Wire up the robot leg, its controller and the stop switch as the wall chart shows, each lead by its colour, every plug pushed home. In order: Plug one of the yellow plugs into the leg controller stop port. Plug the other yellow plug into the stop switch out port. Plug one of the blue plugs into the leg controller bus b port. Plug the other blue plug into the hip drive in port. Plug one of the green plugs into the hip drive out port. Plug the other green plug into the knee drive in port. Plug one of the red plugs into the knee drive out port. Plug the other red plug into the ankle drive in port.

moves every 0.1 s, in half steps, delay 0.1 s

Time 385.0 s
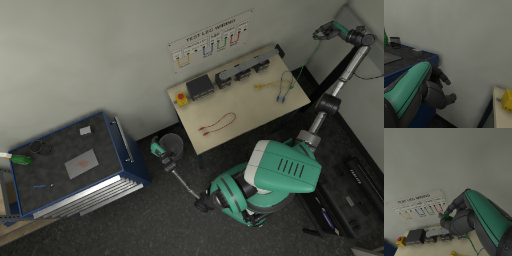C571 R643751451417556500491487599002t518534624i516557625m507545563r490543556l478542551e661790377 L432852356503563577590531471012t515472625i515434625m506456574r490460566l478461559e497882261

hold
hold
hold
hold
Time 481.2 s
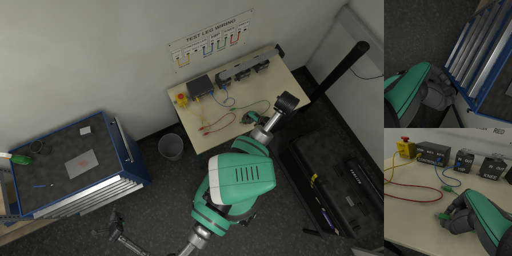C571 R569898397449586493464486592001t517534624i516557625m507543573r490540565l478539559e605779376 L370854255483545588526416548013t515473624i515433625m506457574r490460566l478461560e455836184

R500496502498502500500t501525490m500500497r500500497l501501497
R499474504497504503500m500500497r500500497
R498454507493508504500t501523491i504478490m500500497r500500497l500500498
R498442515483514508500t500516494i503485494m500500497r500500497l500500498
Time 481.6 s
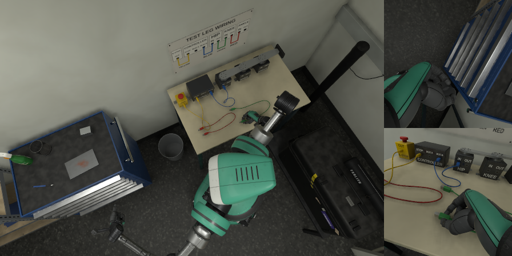C571 R569896398448585493466487593000t517535624i516557625m507543569r490540561l479540555e605777375 L370854255483545588526416548013t515473624i515433625m506457574r490460566l478461560e455836184

R497448521474520513500t500511496i502490496m500500497l500500498
R496466528470522513500t500514495i501487495m500500497r500501498l500501498
R495486532468524514500t501516494i502484494m500500497l500501498
R495496538468524514500m500501498r499501498
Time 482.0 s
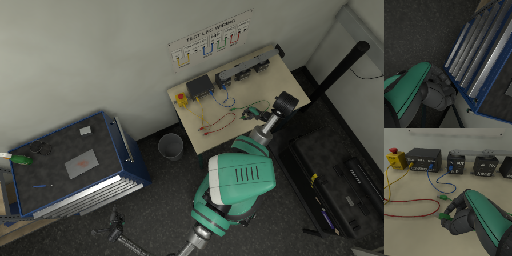C571 R568886401441580486477500597001t516535624i516557625m507543565r490540558l479540553e599768371 L370854255483545588526416548013t515473624i515433625m506457574r490460566l478461560e455836184

R495500538471524515500t501511497i502489497m500501498l500501499
R494500541470524513500i501489496m500501499r499501499
R492500543470524513500r500502499
R491498546470524513500
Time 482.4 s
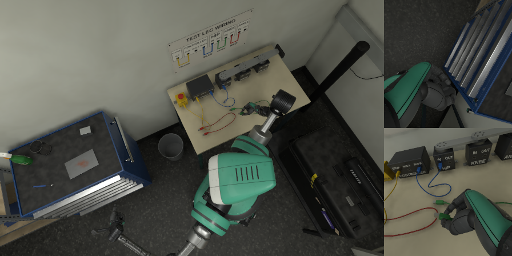C571 R566886408431569479492521597001t516535624i516558626m507545563r490541556l478542551e597769374 L370854255483545588526416548013t515473624i515433625m506457574r490460566l478461560e455836184

R493500545470524513500
R491500547470524513500
R490500550470524513500
R490500550470524513500
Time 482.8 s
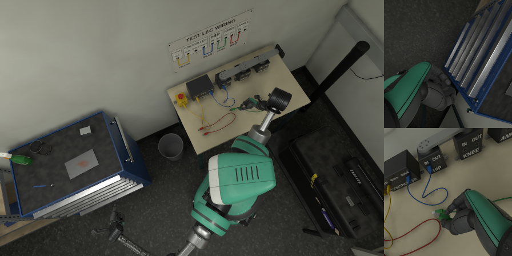C571 R564885417421557477504542591001t516534624i516557625m507545563r490543556l478542551e593771378 L370854255483545588526416548013t515473624i515433625m506457574r490460566l478461560e455836184

R489500548470524513500t503512496
R489500548470524513500
R489500548470524513500t502512496
R491500547470526513500t501513496
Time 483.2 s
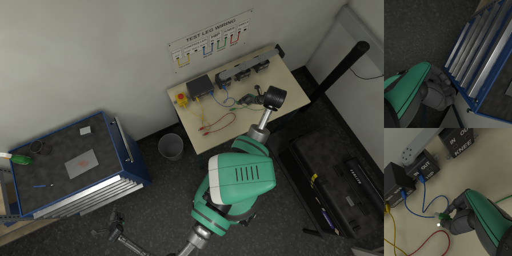C571 R561885427413544479513562578001t517535624i516557625m507545563r490543556l478542551e590775383 L370854255483545588526416548013t515473624i515433625m506457574r490460566l478461560e455836184

R491500546470526513500
R490500544470524513500t501511496
R490500542470524513500t501514495i502487495
R490498542470524513500t501512496i502488496
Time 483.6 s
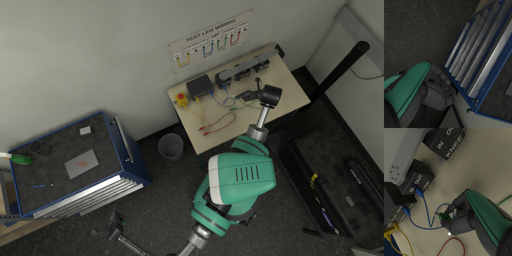C571 R559885437406532486518578559001t517535624i516558625m507545563r490543556l478542551e586779387 L370854255483545588526416548013t515473624i515433625m506457574r490460566l478461560e455836184

R491500537471524515500t502515495i503486495
R492500533471524515500t502518494i503483494
R492502533470524513500t502520493i503480492
R488508536470524513500t502517494i502482493
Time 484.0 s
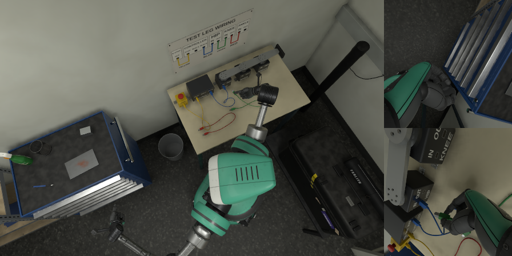C571 R557884445402520496517591538001t517535624i517558626m507545563r490543556l478542551e584784391 L370854255483545588526416548013t515473624i515433625m506457574r490460566l478461560e455836184

R485516539470522513500t502514495i503485494
R483522541472522513500t502517494i503483493
R485524539478518510500t502519493i504480492
R489522530t502522491i504478490
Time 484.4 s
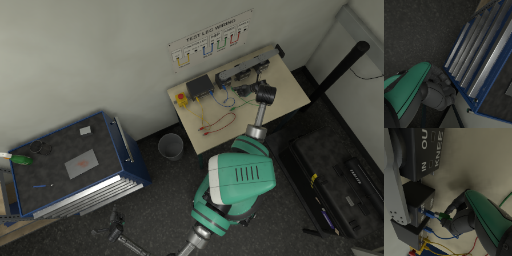C571 R554887453401511507512598515001t517535624i516558625m507545563r490543556l478542551e584791394 L370854255483545588526416548013t515473624i515433625m506457574r490460566l478461560e455836184

R493516520t503524490i503475489
R496508509t503519493i499480491
Rt504511496i500488495
R500500500i502489496
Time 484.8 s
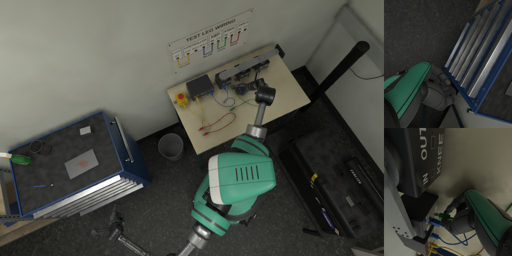C571 R552890458401510511511599510001t516535624i516557625m507545563r490543556l478542551e585796396 L370854255483545588526416548013t515473624i515433625m506457574r490460566l478461560e455836184

Rt502511496
hold
hold
R497502505499500506500
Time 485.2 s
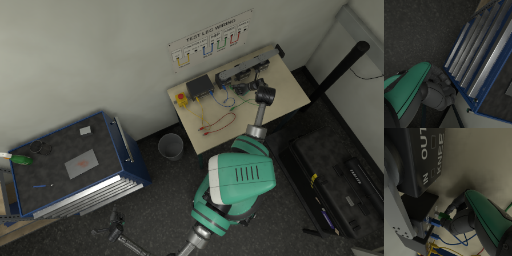C571 R552890458401510511511599510001t518535624i516557625m507545563r490543556l478542551e585796396 L370854255483545588526416548013t515473624i515433625m506457574r490460566l478461560e455836184

R494502510500500508500
R496504509499500506500
R496500507
R496500507
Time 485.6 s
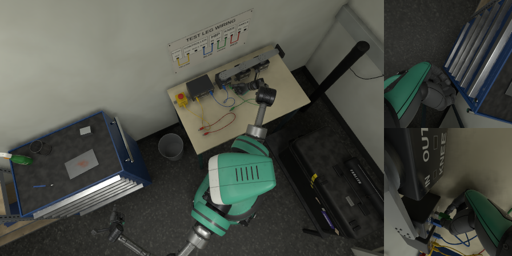C571 R552891460401506511507599510001t518535624i516557625m507545563r490543556l478542551e586799396 L370854255483545588526416548013t515473624i515433625m506457574r490460566l478461560e455836184

R496498509
R498498507
Rt501513496i502488496
Rt502515495i503485495
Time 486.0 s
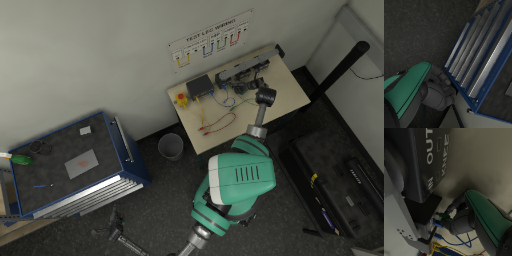C571 R551891461401506511507599509001t517535624i516557625m507545563r490543556l478542551e586800396 L370854255483545588526416548013t515473624i515433625m506457574r490460566l478461560e455836184

Rt502518494i503483493
Rt502519493i503480492
Rt503521492i504477490
Rt503524490i505476489
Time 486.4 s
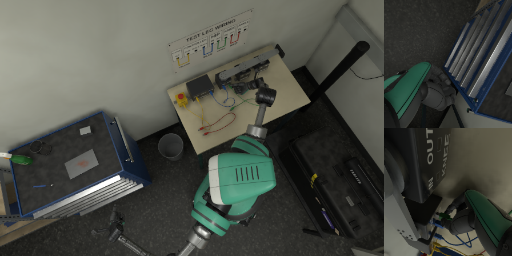C571 R551891461401506511507599509001t517535624i516558625m507545563r490543556l478542551e586800396 L370854255483545588526416548013t515473624i515433625m506457574r490460566l478461560e455836184

Rt504528488i506472486
R496496507t504531485i506469483
R491492513t505532484i507468482
R489490515
R487490515t504531485i507467482
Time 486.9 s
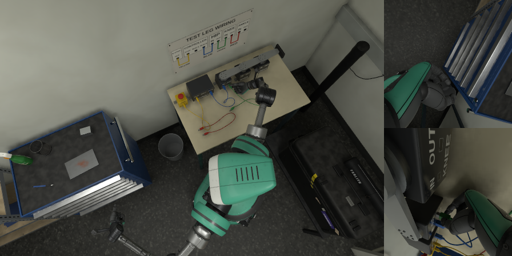C571 R551890462401506511507599509000t517536624i516558625m507545563r490543556l478542551e586801396 L370854255483545588526416548013t515473624i515433625m506457574r490460566l478461560e455836184

R488490517
R484490518
R482488521
R481486523t503531485
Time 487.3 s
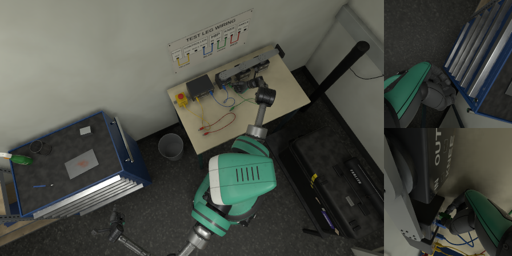C571 R551890463401507510508599508000t516537623i516558626m507545563r490543556l478542551e586801397 L370853255483545588526416548013t515473624i515433625m506457574r490460566l478461560e455836184

hold
hold
hold
hold
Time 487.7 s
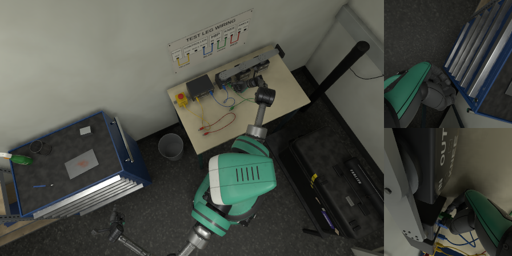C571 R550890464401507510508599508000t515539623i515560626m507545563r490543556l478542551e585801397 L370853255483545588526416548013t515473624i515433625m506457574r490460566l478461560e455836184

hold
hold
hold
hold
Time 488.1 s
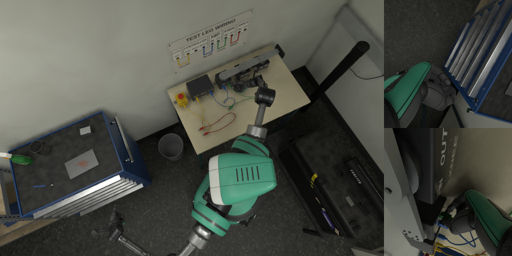C571 R550890464401507510508599508000t515539623i515560626m507545563r490543556l478542551e585801397 L370853255483545588526416548013t515473624i515433625m506457574r490460566l478461560e455836184

hold
hold
hold
R483488516
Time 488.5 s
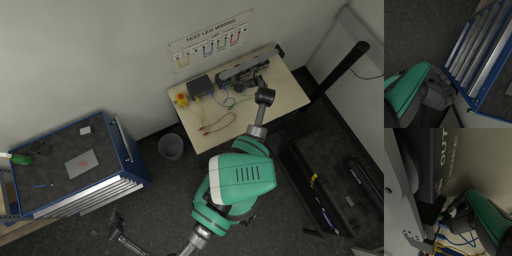C571 R550890464401507510508599508000t515539623i515560626m507545563r490543556l478542551e585801397 L370853255483545588526416548013t515473624i515433625m506457574r490460566l478461560e455836184

R482488519
hold
hold
hold
R492494508t502515494i503481493
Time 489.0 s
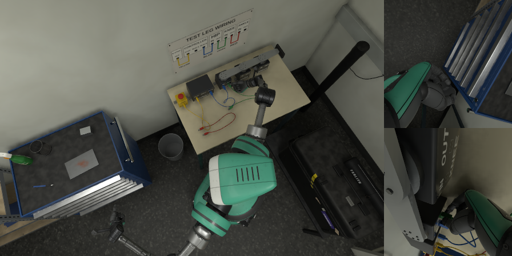C571 R550890464401507510508599508000t514539623i515560626m507545563r490543556l478542551e585802397 L370853255483545588526416548013t515473624i515433625m506457574r490460566l478461560e455836184

R500500500t501500500i500499500
R502500500t500499500i500501500
R502500501t500499500i500501500
R517498502t500499500i500501500
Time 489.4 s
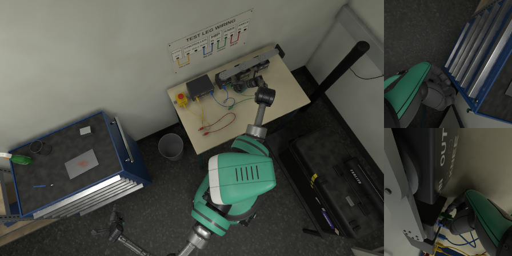C571 R550890464401506511507599509002t514537623i515562626m507545563r490543556l478542551e586801397 L370854255482545588526416548013t515473624i515433625m506457574r490460566l478461560e455836184

R535494502t500498500i500502500
R548470501502498501500t501492500i500505499m500499504r500499504l500499503
R546446501508494498500t501492501i500504499
R528434497516488496500m500498505r500498507l501498506
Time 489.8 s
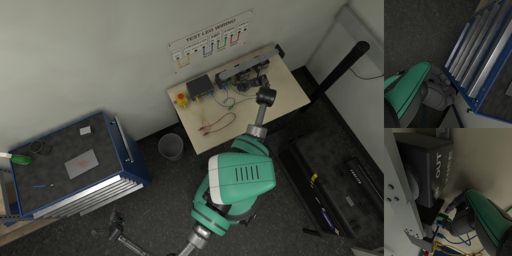C571 R558886464401506510507599511008t514532623i515566626m507544565r490542558l478541553e587801396 L370854255483545588526416548013t515473624i515433625m506457574r490460566l478461560e455836184

R509438494525480494500m499500506l500499503
R498460490530476495500i500499500r500501503l500500503
R497484488531474492500m500501504r500500502l500500502
R501500485529476493500r500500502
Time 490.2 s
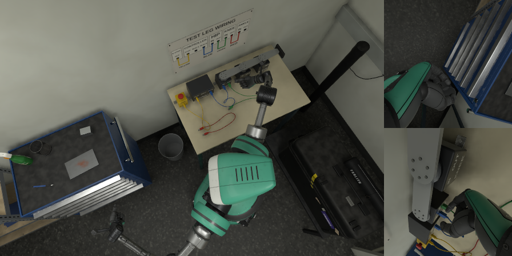C571 R560876462400509498508595529012t515528624i515567626m506543571r490541563l478540557e585793394 L370854255483545588526416548013t515473624i515433625m506457574r490460566l478461560e455836184

R501502485529476493500m500500502r500499502
R498502482529476493500m500500502l501500501
R497500480529476493500
R497498480531476492500l500499501
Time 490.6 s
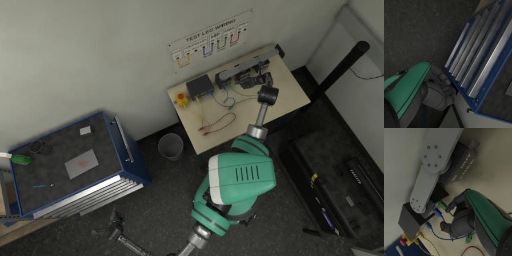C571 R559877458403516484506586550012t515528624i515566626m506543574r490541566l479540559e587791393 L370854255483545588526416548013t515473624i515433625m506457574r490460566l478461560e455836184

R497500480531476492500
R497500478529476493500
R496500476529476493500
R498500476529476493500
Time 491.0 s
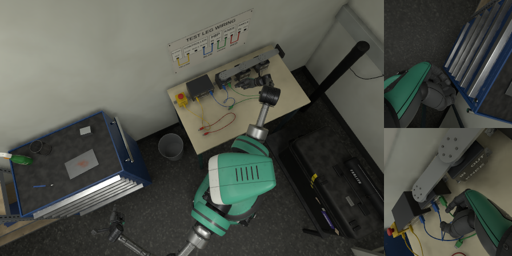C571 R559877454407526473500573568012t515528624i515566625m507543574r490540566l478539560e588789392 L370854255483545588526416548013t515473624i515433625m506457574r490460566l478461560e455836184

R496500476529476493500
R496500474529476491500
R496500474531476492500
R498500474531474492500
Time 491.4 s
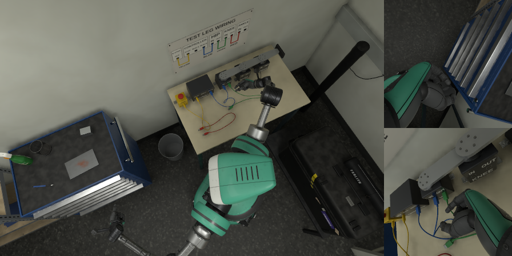C571 R558878448414538465491557582012t515528624i515566625m507543574r490540566l478539560e590786390 L370854255483545588526416548013t515473624i515433625m506457574r490460566l478461560e455836184

R498500474529474493500
R496500474529476493500
R495500472529476493500
R495500472529476493500
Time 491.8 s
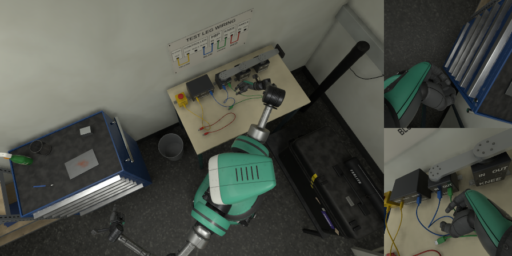C571 R558878443423550460479538590012t515528624i515566625m507543574r490540566l478539560e591783388 L370854255483545588526416548013t515473624i515433625m506457574r490460566l478461560e455836184

R498500474529476491500
R496500476529476493500
R496498476531476492500
R496500476529476493500
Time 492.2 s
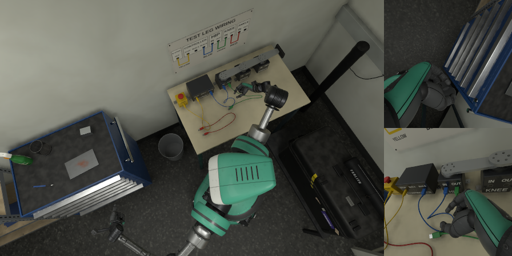C571 R557879438432562461465520592012t515528624i515566625m507543574r490540566l478539560e593780385 L370854255483545588526416548013t515473624i515433625m506457574r490460566l478461560e455836184

R496498476529476493500
R497500478529474493500
R497502480529474493500
R497512480529476493500
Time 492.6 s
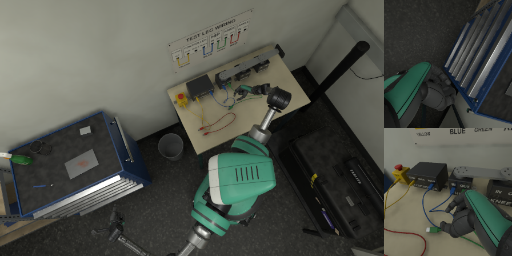C571 R557879433442574465450502587012t515528624i515566625m507543574r490540566l478539560e596778382 L370854255483545588526416548013t515473624i515433625m506457574r490460566l478461560e455836184

R498522482529476493500
R498530484529476493500
R497528488529478493500
R498518492519486495500
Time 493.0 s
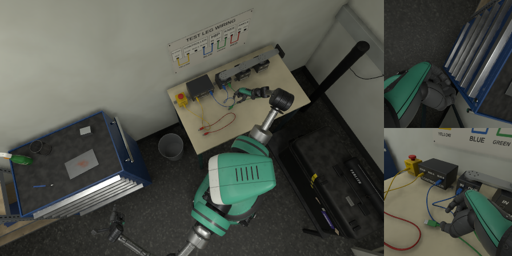C571 R557884430451583473436487576012t515528624i515566625m507543574r490540566l478539560e599779381 L370854255483545588526416548013t515473624i515433625m506457574r490460566l478461560e455836184

hold
hold
hold
R485518487t500499500i499501500
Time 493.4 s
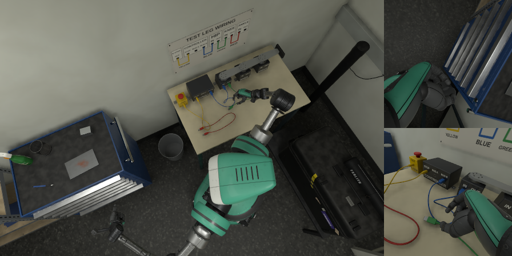C571 R556886429454585476433484572012t515528624i515566625m507543574r490540566l478539560e601781380 L370854255483545588526416548013t515473624i515433625m506457574r490460566l478461560e455836184

R469538475
R464548470498502500500i500501500
R471546474t500503500i500497500
R484538483500502498500t500505500i500494500
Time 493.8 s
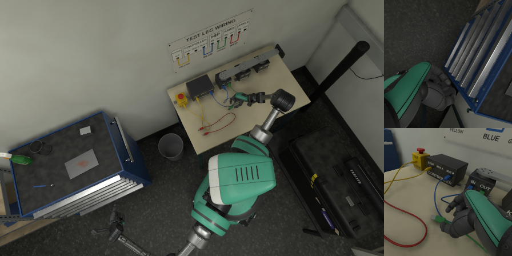C571 R551893425453585476434484573013t515527624i515567626m507544574r490540566l478539560e602784382 L370854255483545588526416548013t515473624i515433625m506457574r490460566l478461560e455836184

R494526493t500505500i500494500
Rt500504500i501494500
Rt500504500i501494500
Rt499500500i500497499
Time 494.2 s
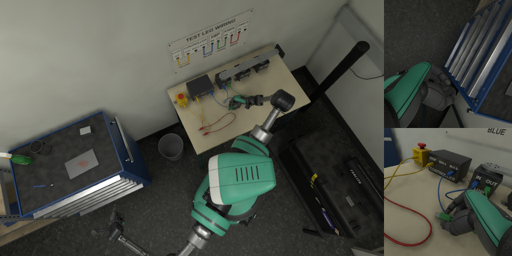C571 R550897424454586477434484574005t516532624i515561626m507544574r490540566l478539560e604788383 L370854255483545588526416548013t515473624i515433625m506457574r490460566l478461560e455836184

Rt500508497i501491496m500500498r500500499l501501499
Rt501516494i503483493m500500497r500500497l501501497
R500502500t501523492i504478491m500500497
Rt501515496i503484495m500500497r500500497l501500497
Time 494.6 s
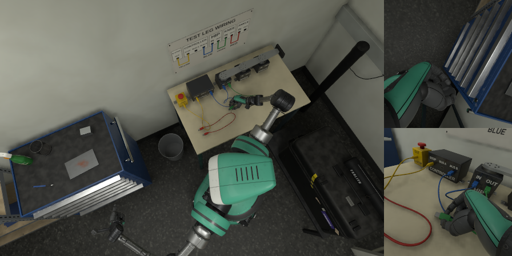C571 R549898424454586477434485574003t516533624i516559625m507544572r490540564l479540558e604788383 L370854255483545588526416548013t515473624i515433625m506457574r490460566l478461560e455836184

R500496502t500514496i502486495m500500497r500500497
R498474509500504500500t501516495i503483494m500500497l500500498
R496446517500508500500t500514496i502485495m500500497r500500497l500500498
R495420530500522498500t501509498i502489497m500500497l500500498
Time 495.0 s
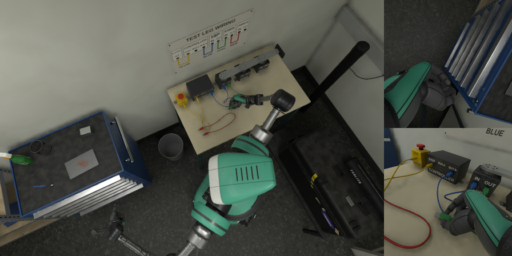C571 R549895425454586477435485575003t516533624i516559626m507544569r490540561l479540555e603787382 L370854255483545588526416548013t515473624i515433625m506457574r490460566l478461560e455836184

R497412540498534499500t500510497m500500497r500501497l500501498
R501426547497540497500t501511497i502488496m500500497l500501498
R504448550497540497500t501514496i502486495m500500497
R507464552495540497500t501511497i502488496m500501498r499501498l500501499
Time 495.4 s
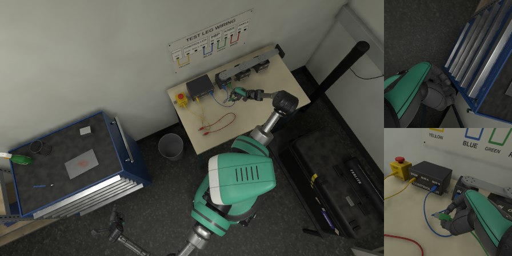C571 R549879433451586487454487588004t515533624i516559626m507544565r490541558l479541552e602775375 L370854255483545588526416548013t515473624i515433625m506457574r490460566l478461560e455836184

R509470553496540499500t501510497i502490496m500501498l500501499
R513472552498542499500r500501499e515498484
R516476550497542497500t500511497i501489496r500501499
R517478545495540497500t501513496i502486496
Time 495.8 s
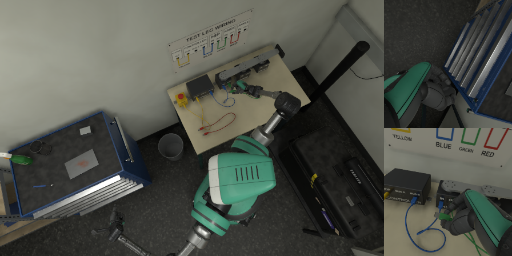C571 R551873445450587499481491598004t515533624i516559625m507545562r490542556l478542551e604772371 L370854255483545588526416548013t515473624i515433625m506457574r490460566l478461560e455836184

R519480545494540499500t501516495i502484495
R521484544496540499500t501513496i502486495r500501500
R523488544496540499500t501510497i501490496
R524490539496540499500
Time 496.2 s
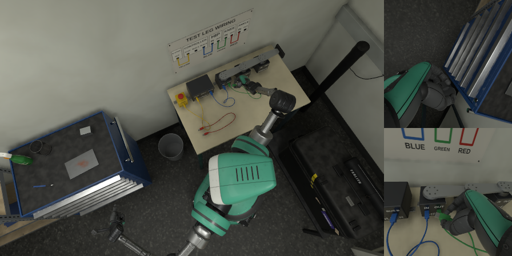C571 R555870455452587509509495599004t515533624i516559626m507545562r490543556l478542551e596768373 L370854255482545588526416548013t515473624i515433625m506457574r490460566l478461560e455836184

R527492535496542499500
R530498530496542499500
R531502525496542501500
R530506521496540501500e438502515
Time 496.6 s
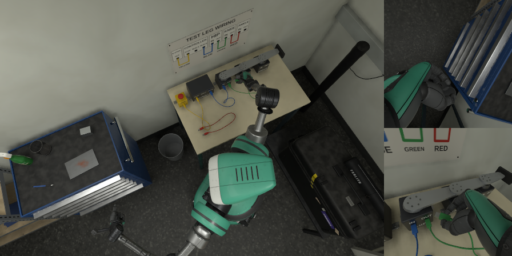C571 R561869462456588518538499593004t515533624i516559625m507545562r490543556l478542551e577763377 L370854255482545588526416548013t515473624i515433625m506457574r490460566l478461560e455836184

R531510517496540501500e460506512
R531514511497540503500e474508513
R532518506497540503500e476510512
R532520503495542503500e477512514
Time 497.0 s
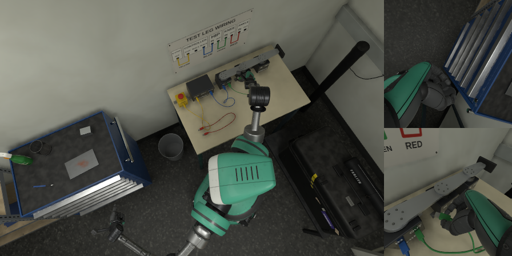C571 R568872466462588528562503578004t515533624i516559625m507545562r490543556l478542551e568764380 L370854255483545588526416548013t515473624i515433625m506457574r490460566l478461560e455836184

R529524499495542503500e475514514
R525530500497540503500e465520519
R521540503497540503500e455530526
R517548504497538505500e449540529
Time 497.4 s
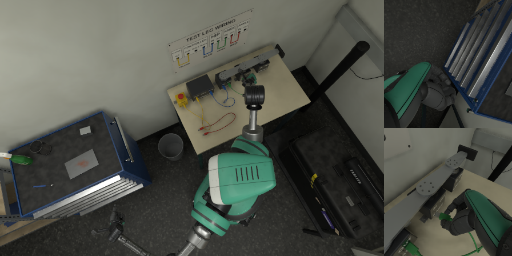C571 R575878466469589534582506557004t515533624i516559625m507545562r490543556l478542551e564767383 L370854255483545588526416548013t515473624i515433625m506457574r490460566l478461560e455836184

R512550505499534504500e452544530
R506546507499520502500e471540526
R498532509500508500500e492528518
R499518504e500516510
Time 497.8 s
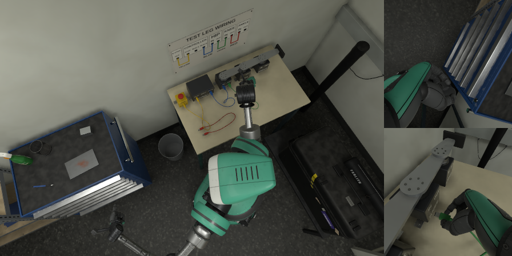C571 R577888467474589538591509540004t515533624i516559625m507545562r490543556l478542551e555775389 L370854255483545588526416548013t515473624i515433625m506457574r490460566l478461560e455836184

Re501504504
R500500500
hold
L502500501500502502500
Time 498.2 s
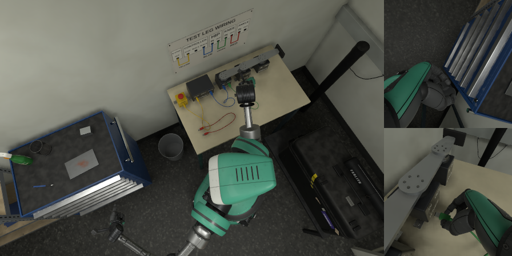C571 R577889468475589539591509540004t515533624i516559625m507545562r490543556l478542551e555777390 L370854255483545588526416548013t515473624i515433625m506457574r490460566l478461560e455836184

L509500510502512510500
L517500520503522520500
R500498500 L526500529504528526500
L531500534505530528500
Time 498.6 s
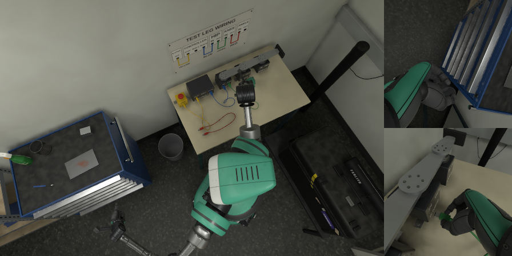C571 R577889468475589539591509540004t515533624i516559625m507545562r490543556l478542551e555777390 L372854258488542590538419544013t515473624i515433625m506457574r490460566l478461560e457839184

L534500537507530527500
L537500542507530527500
L542498547504530526500
L545498551504530526500
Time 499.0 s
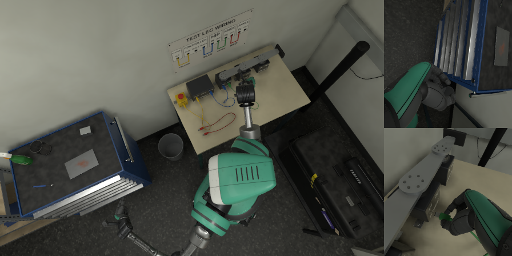C571 R577889468475589539591509540004t515533624i516559625m507545562r490543556l478542551e555777390 L380853266500537593561427530013t515473624i515433625m506457574r490460566l478461560e461847184

L548498554507530527500
L551498556507530527500
L556498558504530526500
L556498560504530526500
